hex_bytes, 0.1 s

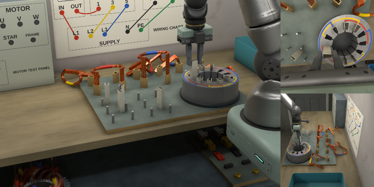R 176 577 1507, 1 100 0, 94 -1 33, 28. Base. Camera 1532, -1 42 91, 100 2 0

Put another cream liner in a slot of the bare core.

7FF8007E8800800800A99800800800
